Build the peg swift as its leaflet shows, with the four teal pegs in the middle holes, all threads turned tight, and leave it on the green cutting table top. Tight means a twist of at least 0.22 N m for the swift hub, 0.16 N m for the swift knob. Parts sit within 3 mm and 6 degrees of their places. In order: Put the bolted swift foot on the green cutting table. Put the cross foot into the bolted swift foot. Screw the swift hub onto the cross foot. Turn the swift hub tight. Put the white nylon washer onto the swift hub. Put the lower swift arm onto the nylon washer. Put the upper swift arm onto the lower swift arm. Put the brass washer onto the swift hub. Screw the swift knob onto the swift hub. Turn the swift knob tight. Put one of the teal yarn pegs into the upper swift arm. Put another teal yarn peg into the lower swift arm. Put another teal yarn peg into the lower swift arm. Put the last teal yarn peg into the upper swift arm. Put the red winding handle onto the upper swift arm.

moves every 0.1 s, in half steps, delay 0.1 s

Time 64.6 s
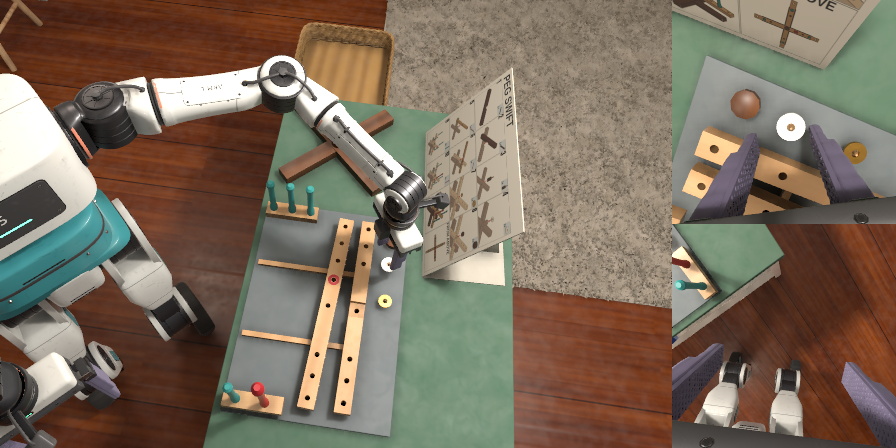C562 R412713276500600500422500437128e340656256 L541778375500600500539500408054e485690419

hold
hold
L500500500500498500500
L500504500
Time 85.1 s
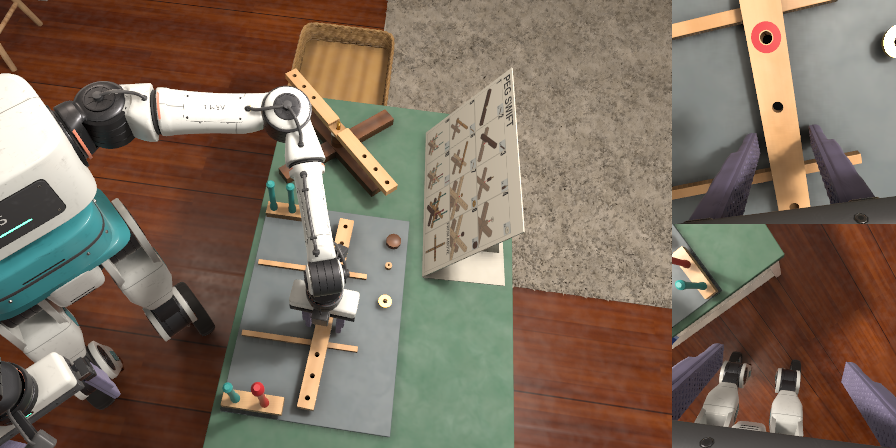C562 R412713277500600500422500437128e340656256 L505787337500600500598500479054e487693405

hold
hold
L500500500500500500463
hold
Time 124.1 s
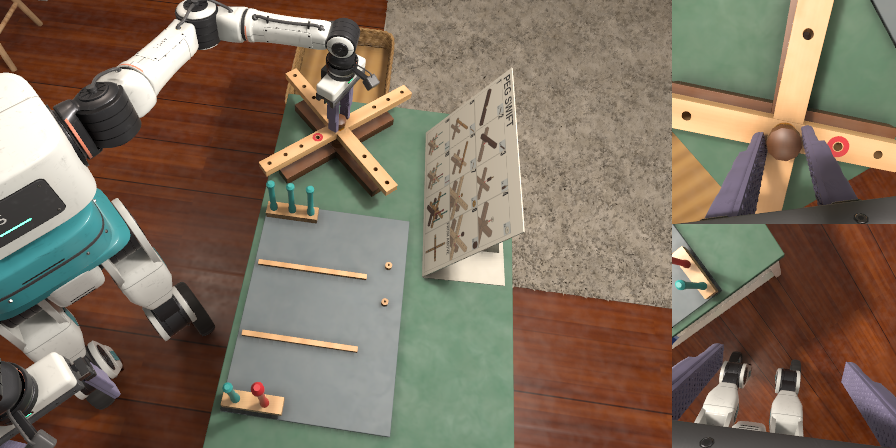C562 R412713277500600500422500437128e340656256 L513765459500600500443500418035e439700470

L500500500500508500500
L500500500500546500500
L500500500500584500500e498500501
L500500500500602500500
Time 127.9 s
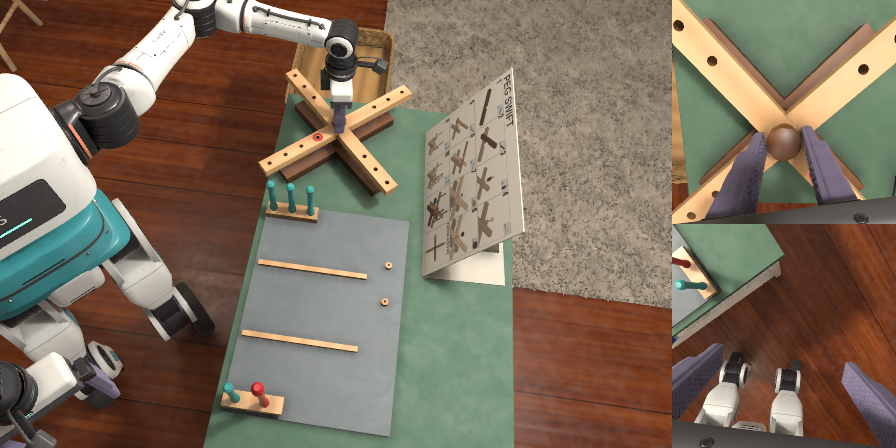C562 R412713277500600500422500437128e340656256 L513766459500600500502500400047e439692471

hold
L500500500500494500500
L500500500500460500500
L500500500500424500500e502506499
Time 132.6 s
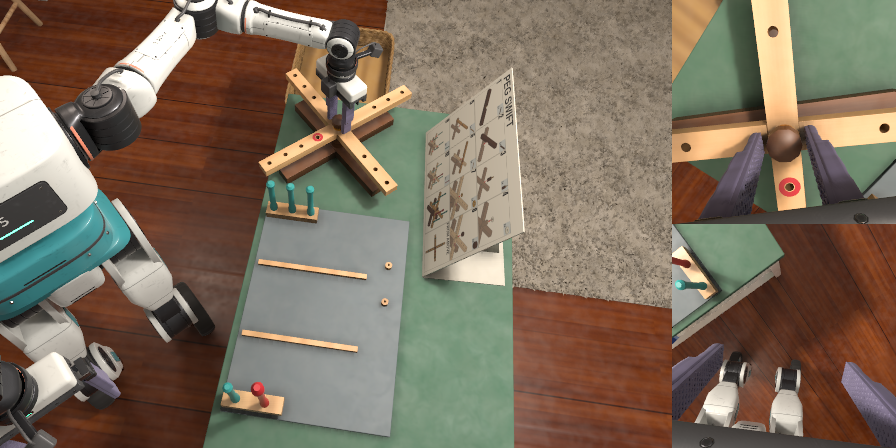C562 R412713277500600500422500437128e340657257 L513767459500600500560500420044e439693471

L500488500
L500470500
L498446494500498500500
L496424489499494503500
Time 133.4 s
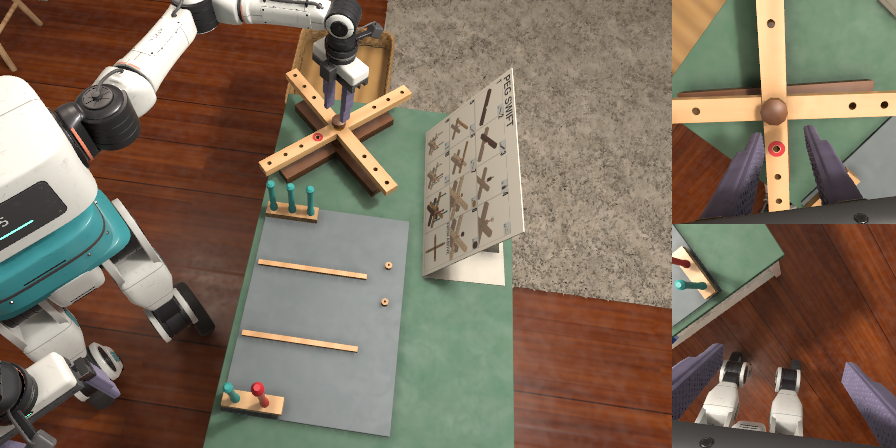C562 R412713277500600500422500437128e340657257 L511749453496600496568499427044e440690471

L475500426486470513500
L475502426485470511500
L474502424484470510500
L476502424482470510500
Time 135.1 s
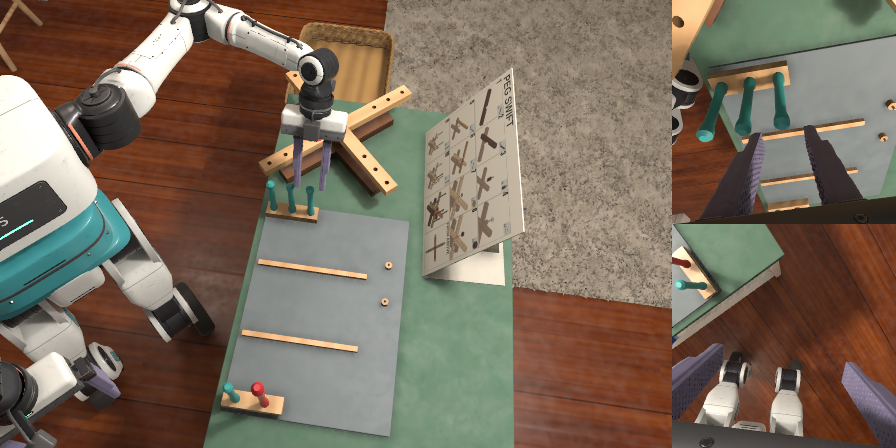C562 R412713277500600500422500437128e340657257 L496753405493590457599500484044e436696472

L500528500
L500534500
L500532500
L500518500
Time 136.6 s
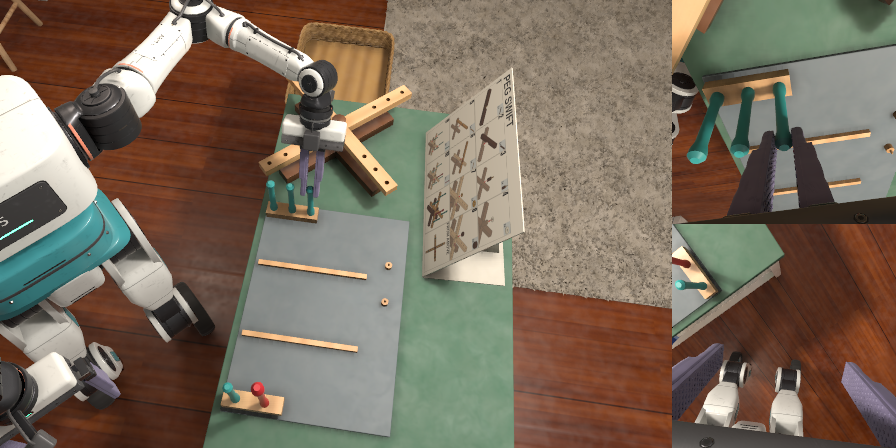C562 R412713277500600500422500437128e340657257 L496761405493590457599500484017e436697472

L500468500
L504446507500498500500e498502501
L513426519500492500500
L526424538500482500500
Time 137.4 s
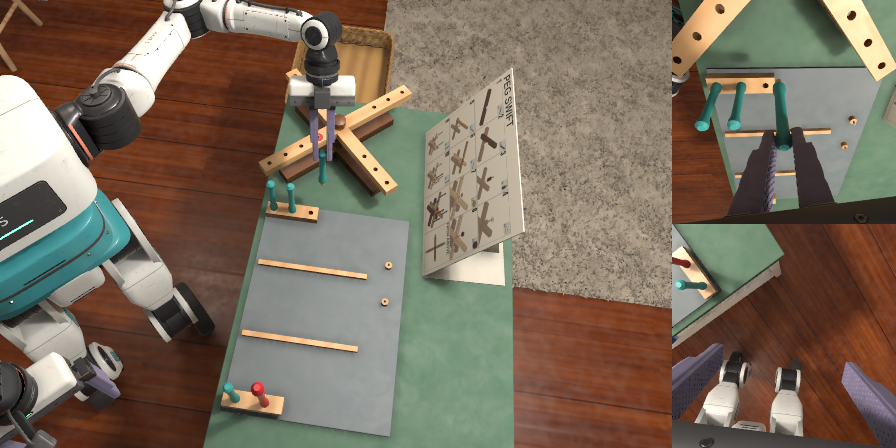C562 R412713277500600500422500437128e340657257 L505740418502590456600500505017e434695473

L554484577502464499500
L554488577500464500500
L554492579500464500500
L554492579502464499500
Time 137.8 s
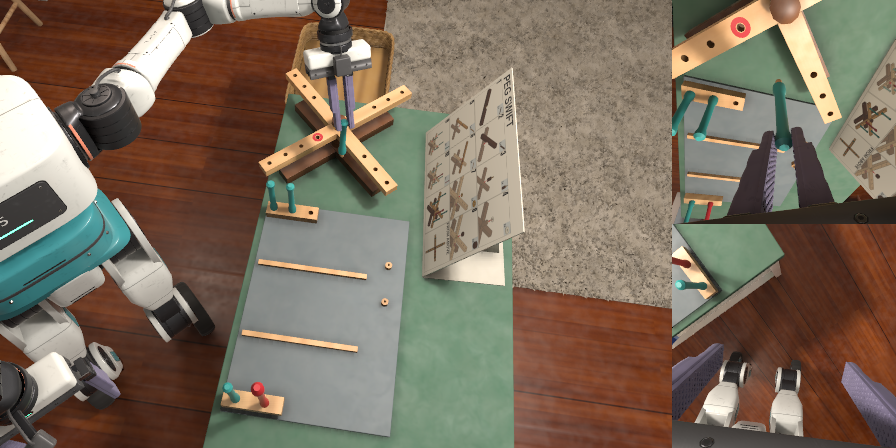C562 R412713277500600500422500437128e340657257 L516736435513590458595501532017e435694472

L554494579502464499500
L554496579502462499500
L554496579502462499500
L554498579502464499500
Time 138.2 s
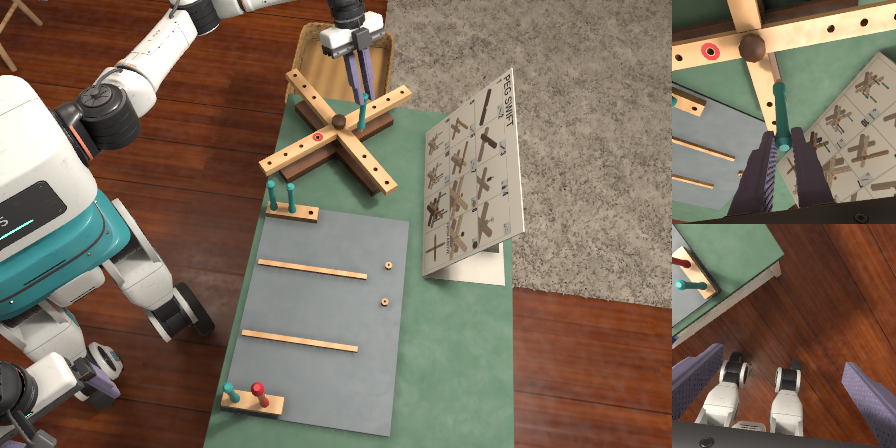C562 R412713277500600500422500437128e340657257 L528735453524590463582501557017e439691471

L554498579502464499500
L552498577502464499500
L551500576502466499500
L540510562504472499500
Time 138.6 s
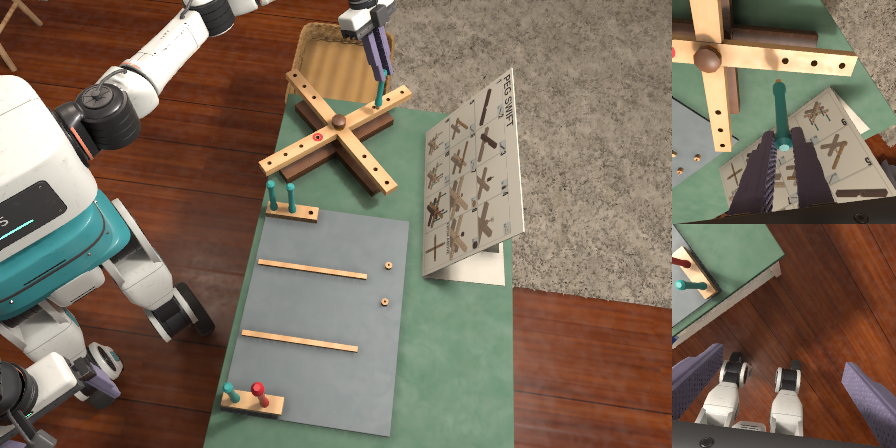C562 R412713277500600500422500437128e340657257 L540734470532590471564502577017e448688467

L528522539504480499500
L516520522
L505508509501496497500
hold
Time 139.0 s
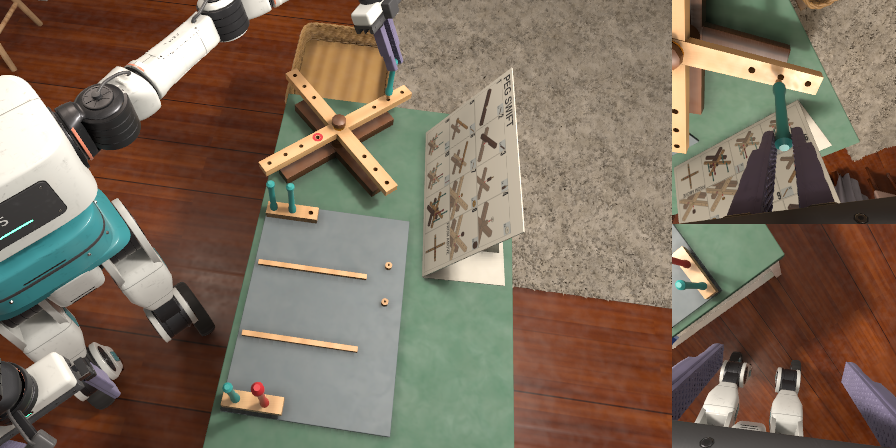C562 R412713277500600500422500437128e340657257 L546738480537590477551501586017e454687463

L500500500500500500500
hold
hold
hold
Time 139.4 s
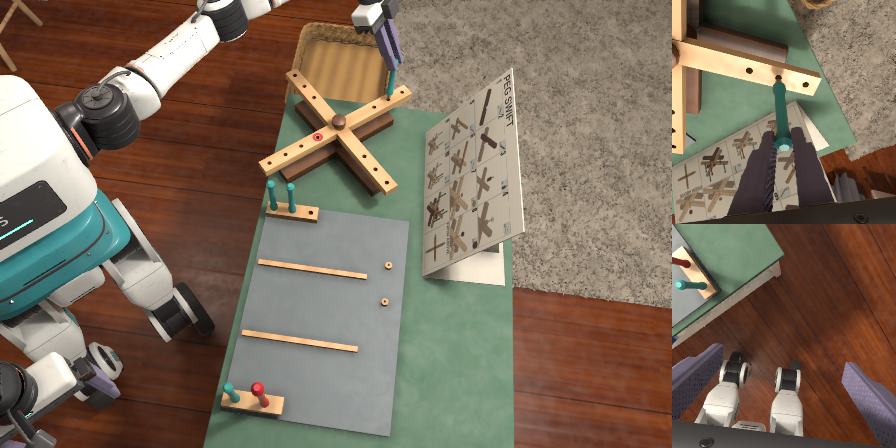C562 R412713277500600500422500437128e340657257 L546738480537590478551500586017e454688463

L498504501
L498510501
L500512500
L500512500
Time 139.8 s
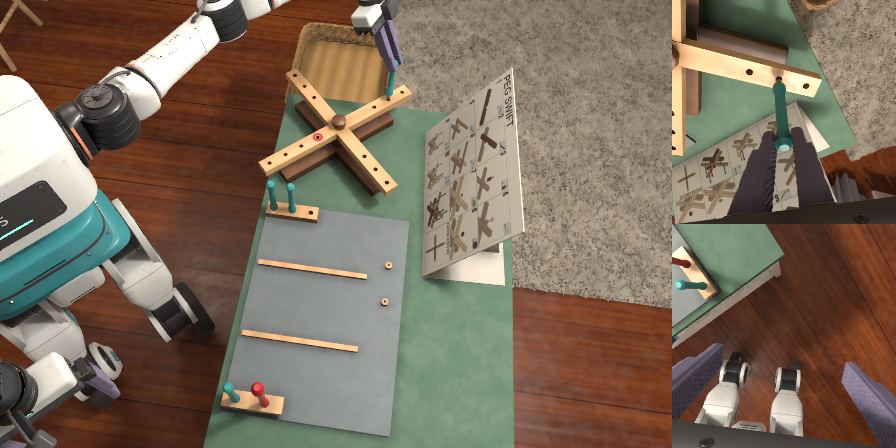C562 R412713277500600500422500437128e340657257 L546739480537590478551500586017e453688463

L498512501
L499514503
L499516503
L500516500
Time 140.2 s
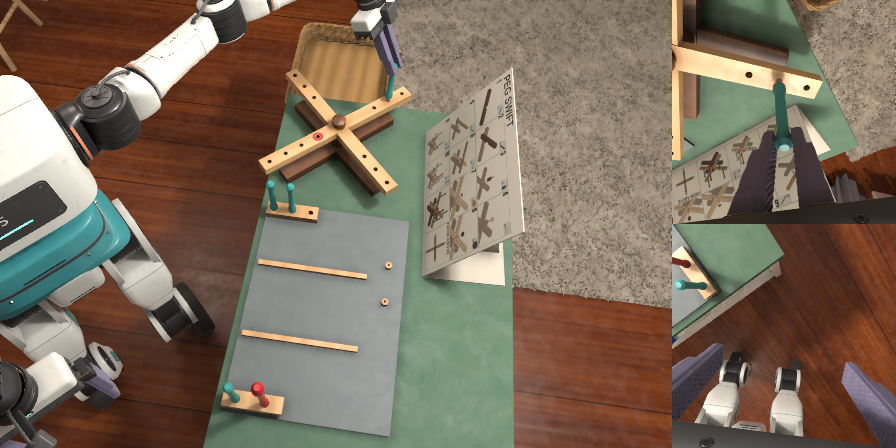C562 R412713277500600500422500437128e340657257 L546742480537590478551500586017e453689464

L500510500
hold
hold
hold
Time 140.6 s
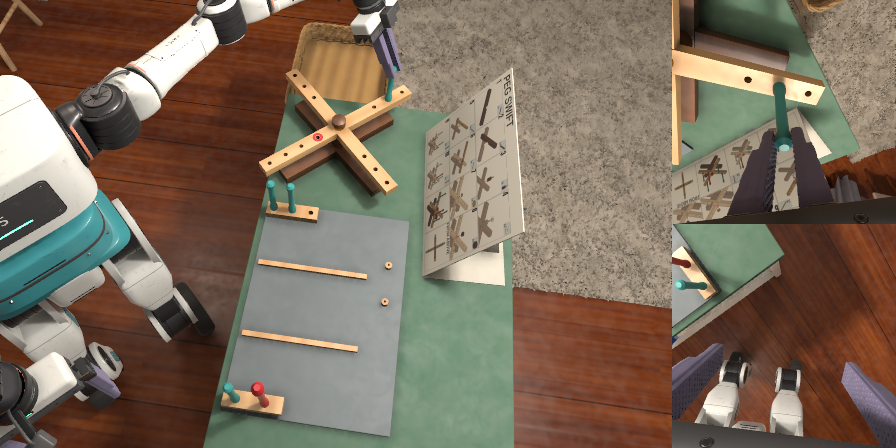C562 R412713277500600500422500437128e340657257 L546744480537590478551500586017e453690464

hold
L500500500500500500522
hold
hold
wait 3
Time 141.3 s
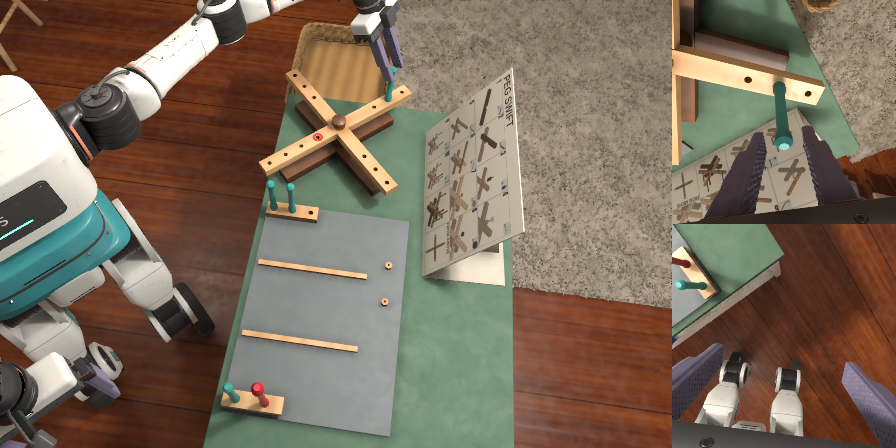C562 R412713277500600500422500437128e340657257 L546744480537590478551500586039e453690464

L500490500
L500468500
L493444492500504500500
L482424479501510502500
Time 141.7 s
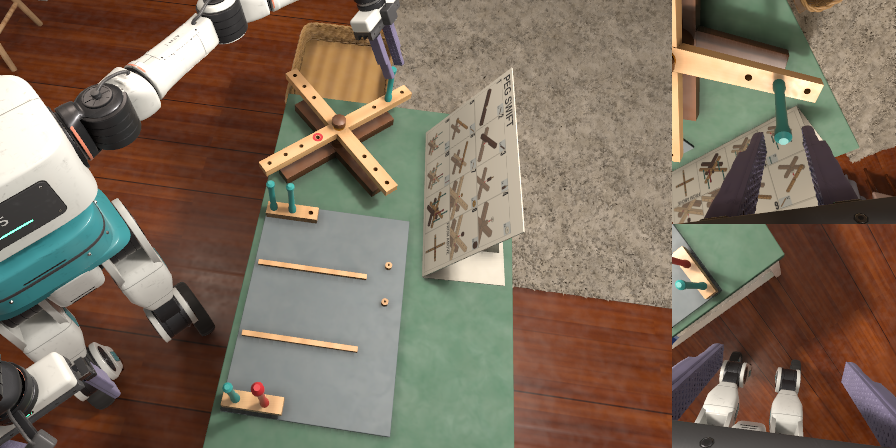C562 R412713277500600500422500437128e340657257 L546741480537590478551500586039e453689464

L467438460501518502500
L452478438503528503500
L439508426503534503500
L432522419501538504500
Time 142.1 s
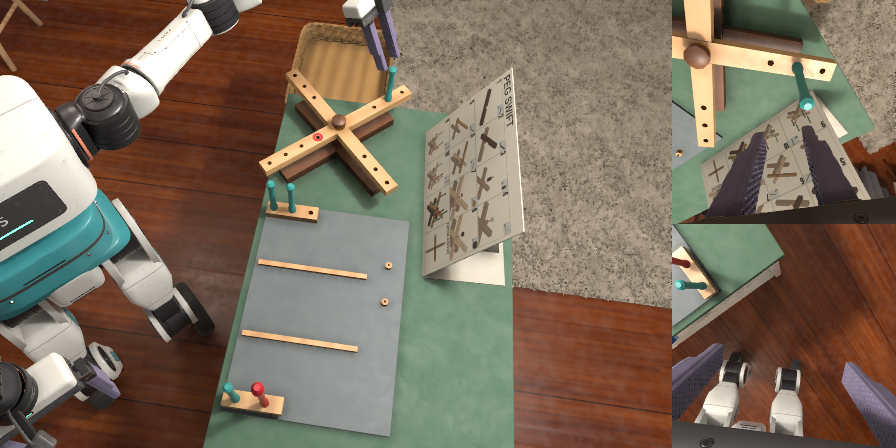C562 R412713277500600500422500437128e340657257 L539729472533591475562499579039e447686467

L432526418501538504500
L434526419501538504500
L432528419501538504500
L432528419501538504500
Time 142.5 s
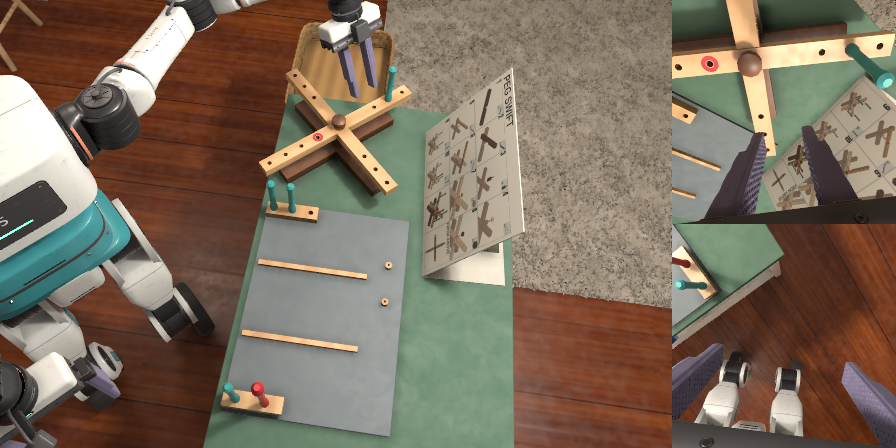C562 R412713277500600500422500437128e340657257 L525734454523592470581499558039e436690472

L433526421501538504500
L434526419501540504500e480516505
L435528421503538503500e486516503
L435528421503538503500e490512501
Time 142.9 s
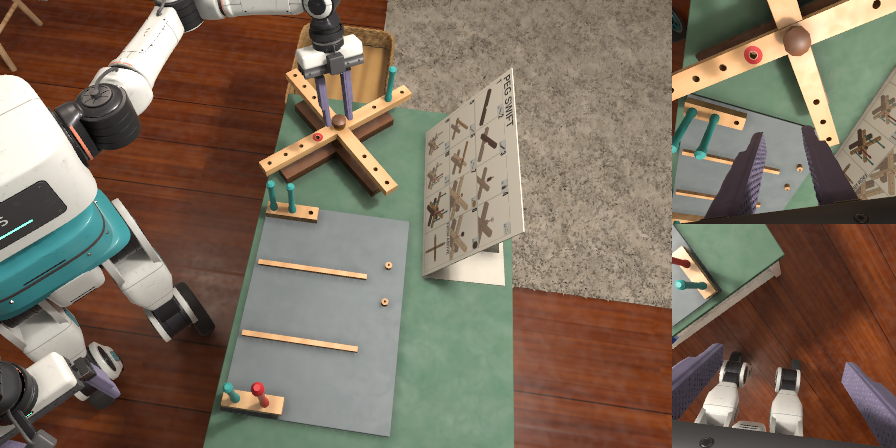C562 R412713277500600500422500437128e340656257 L510740437512594467594499533039e430693474

L436526423503538503500
L437526426503536501500
L440528430503534501500
L444528435503532501500
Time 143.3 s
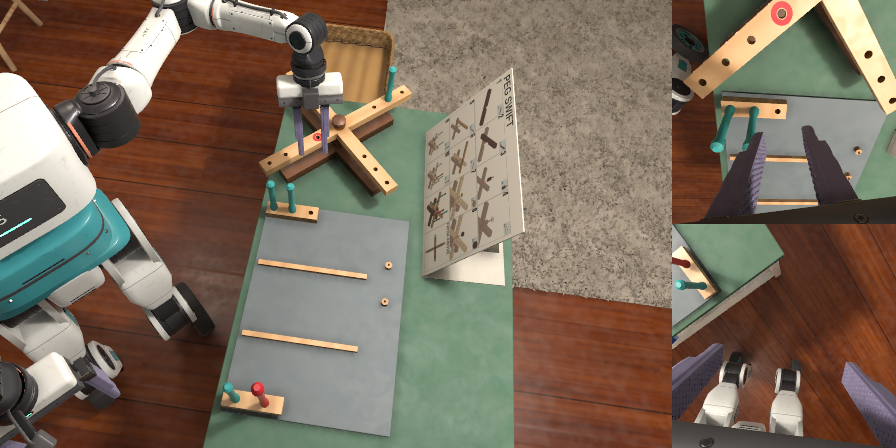C562 R412713277500600500422500437128e340656256 L496746420503595469600499506039e428694474

L453530444501526502500e508504499
L466532461501518502500e509510497
L480522477500512500500
L493510492
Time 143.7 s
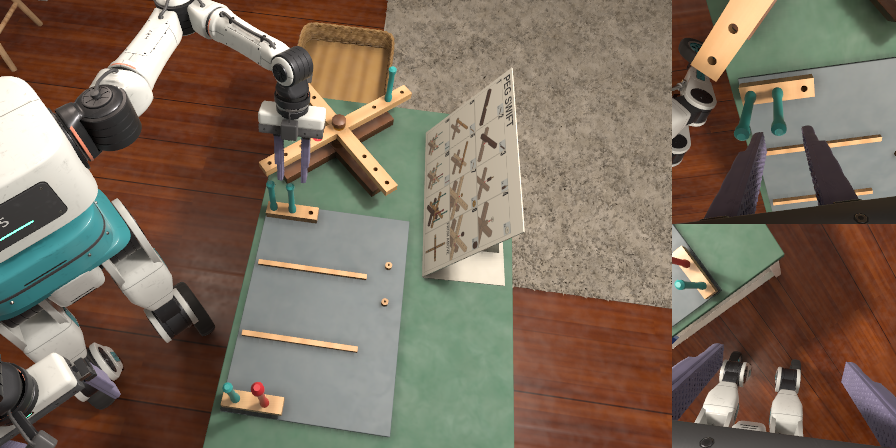C562 R412713277500600500422500437128e340657257 L486752408496596471599500486039e430695474

hold
hold
hold
L500514500
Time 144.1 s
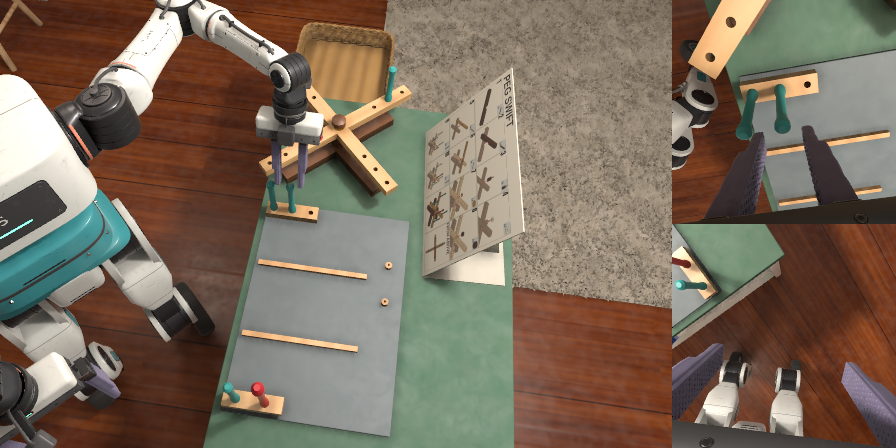C562 R412713277500600500422500437128e340657257 L485754407496596471599500484039e430695474

L500528500
L500534500
L500530500500498500500
L500518500
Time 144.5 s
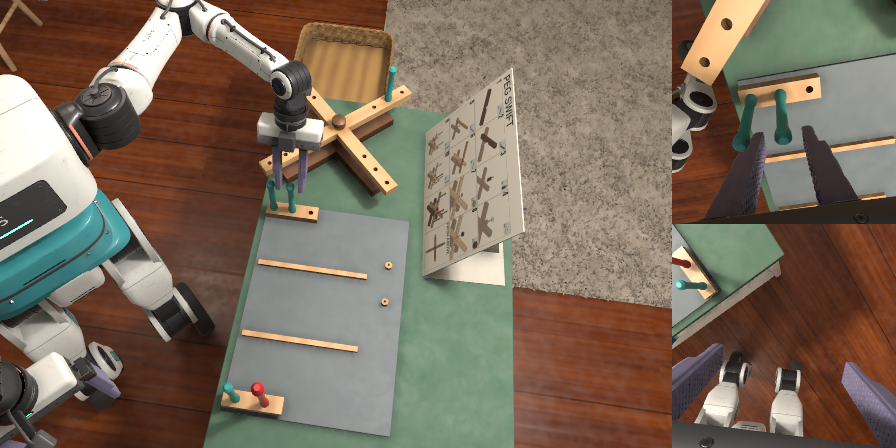C562 R412713277500600500422500437128e340657257 L485760407495596471599500484039e429695474

L500506500500500500500
hold
hold
L500500500500500500461
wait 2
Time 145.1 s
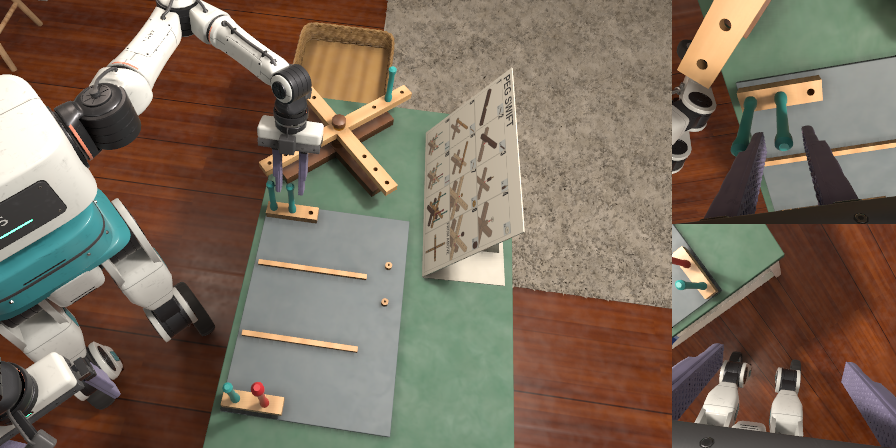C562 R412713277500600500422500437128e340657257 L485761407495596471599500484039e429695474

hold
hold
hold
L500488500
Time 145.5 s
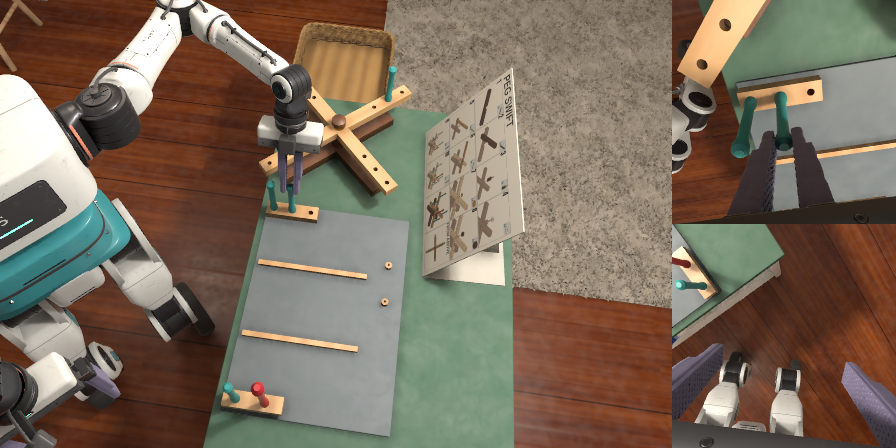C562 R412713277500600500422500437128e340657257 L485761407495596471599500484017e429695474

L500466500
L500444506e500500500
L502424518e498500501
L503418539500504500500e491496503
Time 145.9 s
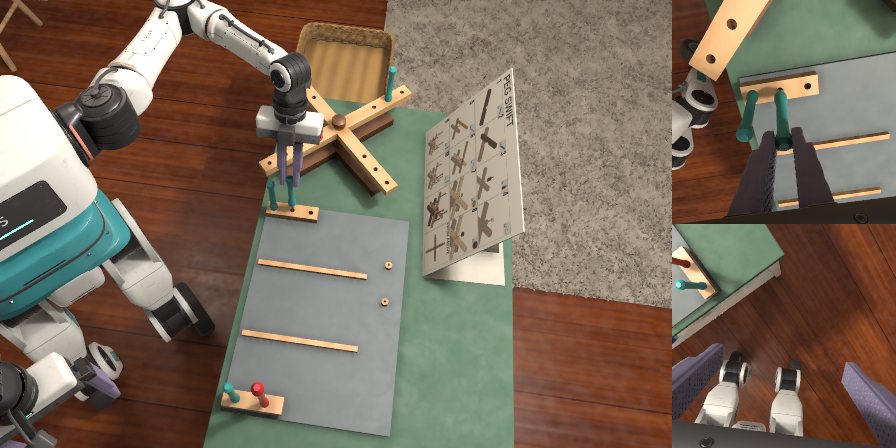C562 R412713277500600500422500437128e340657257 L485752408496596471599500484017e429694474

L504430566501506502500e481496506
L507448589501506502500e477498506
L506464599501508502500e477492506
L508476605500508500500e471468508
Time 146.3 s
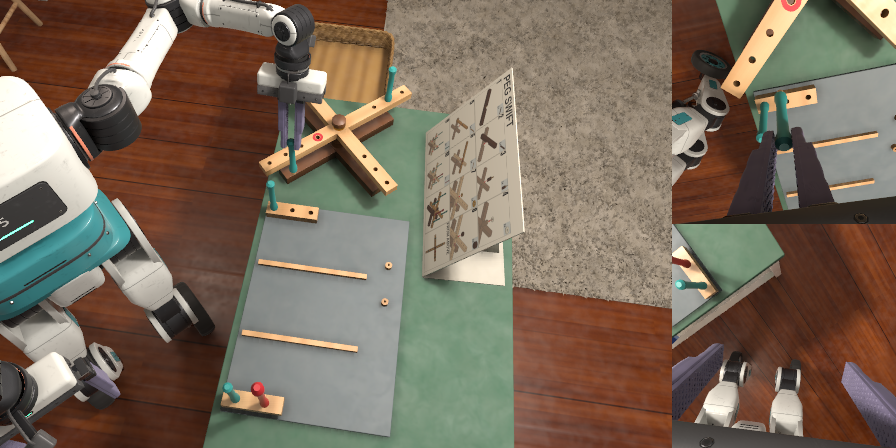C562 R412713277500600500422500437128e340657257 L486737424494595471598500480017e426694475

L507484607500508500500e474466505
L507490607502508499500e480460503
L509496607502506499500e492468501
L508500605502506499500e497468499
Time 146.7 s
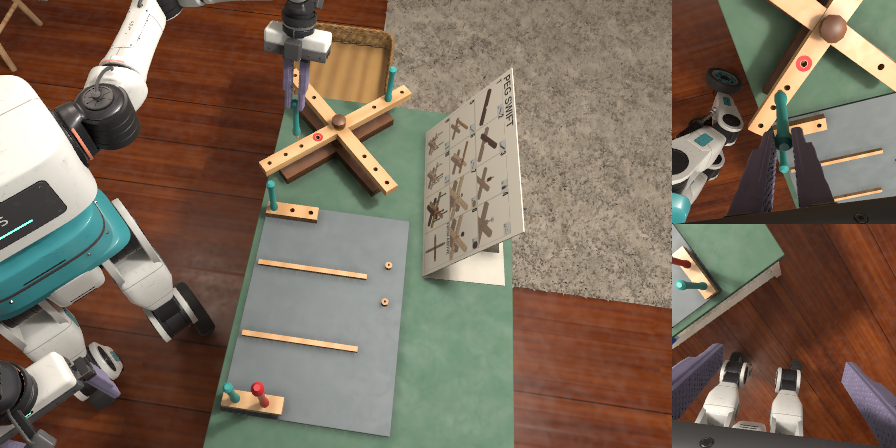C562 R412713277500600500422500437128e340657257 L488734448492595471597500474017e420687476

L508500603502508499500e503468497
L507500601502508499500e515472495
L508502599502506499500e523468492
L509504594504506499500e531474492
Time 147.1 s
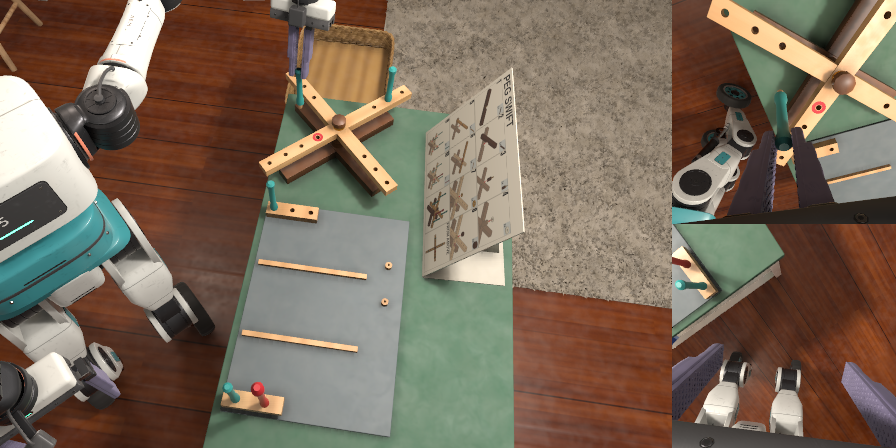C562 R412713277500600500422500437128e340657257 L489734470491595470595499469017e422681475

L508506590504506499500
L506514574503506501500
L504526549503504501500
L503526527
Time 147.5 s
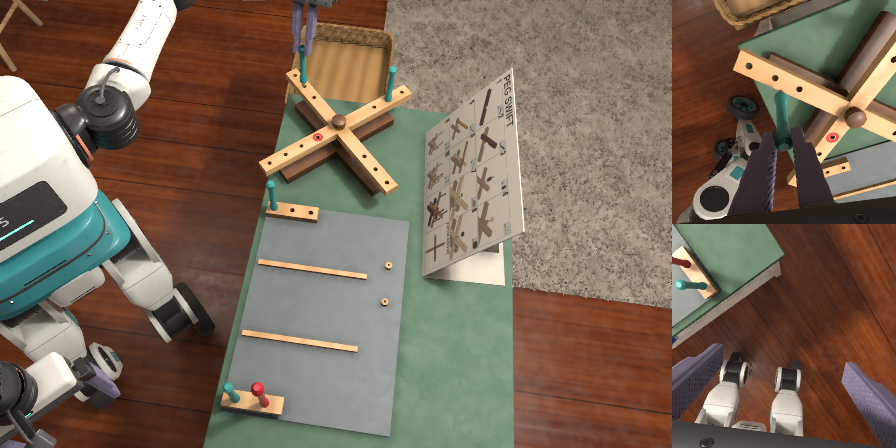C562 R412713277500600500422500437128e340657257 L490736488490595471594500465017e430678473

L501512510
hold
hold
L499506503
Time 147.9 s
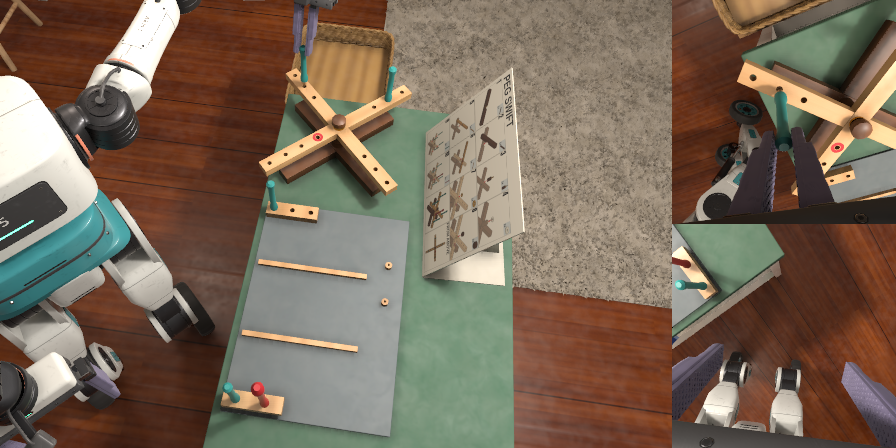C562 R412713277500600500422500437128e340657257 L491738490490596472594500465017e432679473

L499510504
L499510503
L500510500
L500514500
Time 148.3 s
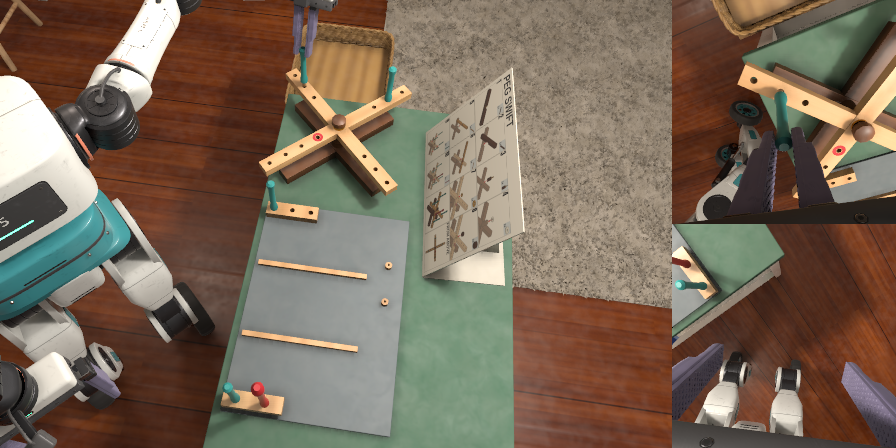C562 R412713277500600500422500437128e340657257 L490740490490595472594500465017e432680473

L500516500
L500518500
L500516500
L500510500
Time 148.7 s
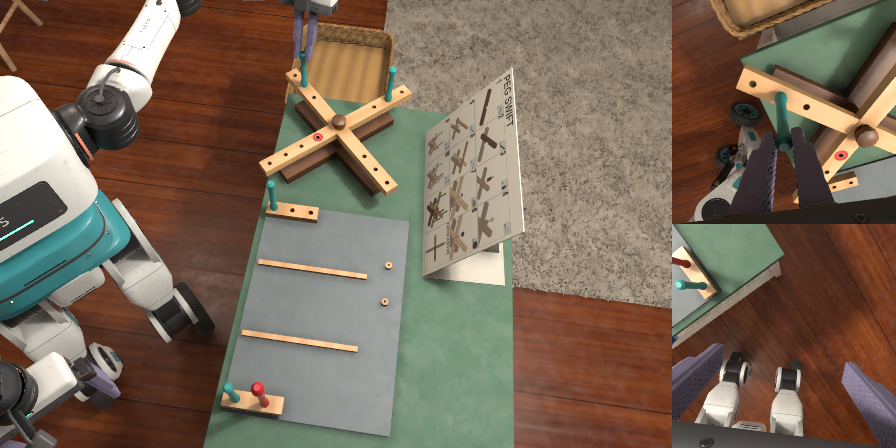C562 R412713277500600500422500437128e340657257 L490744490490595472594500465017e431681473

hold
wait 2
L500500500500500500526
hold
hold
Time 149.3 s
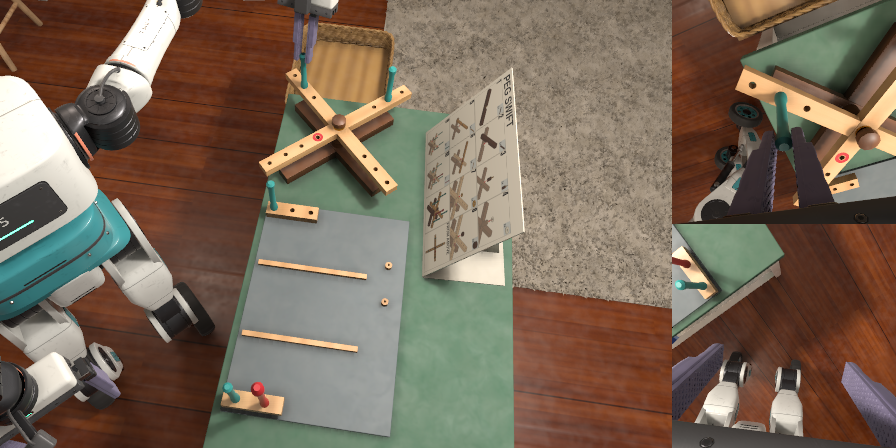C562 R412713277500600500422500437128e340657257 L490744490490596472594500465017e431682473

hold
hold
hold
L500488500
L500468500
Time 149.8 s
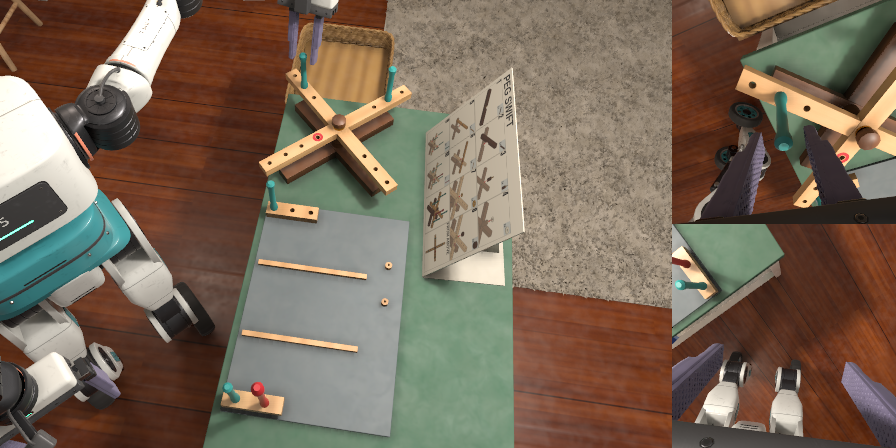C562 R412713277500600500422500437128e340657257 L490744490490595472594500465043e431682473

L496450489
L493438468500502500500e480452498
L489452443500504500500e465454501
L482488417500506500500e452482508
